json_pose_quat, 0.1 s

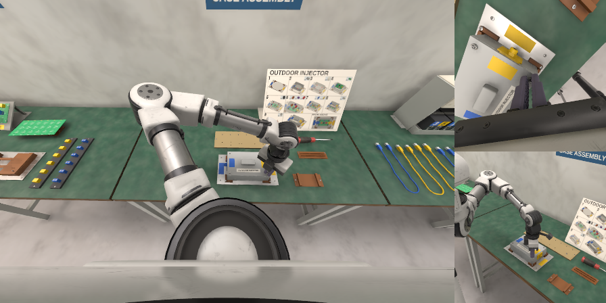R 530 -168 73, 0 0 -100, -69 -72 0, 7. Base. Head 0 55. Camera 242 0 629, 57 0 -82, 0 -100 0
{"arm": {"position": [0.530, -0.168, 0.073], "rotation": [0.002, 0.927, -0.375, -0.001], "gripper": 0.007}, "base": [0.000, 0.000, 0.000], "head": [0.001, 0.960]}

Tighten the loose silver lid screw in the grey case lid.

{"arm": {"position": [0.529, -0.168, 0.073], "rotation": [0.002, 0.801, -0.598, -0.002], "gripper": 0.005}, "head": [-0.001, 0.959]}
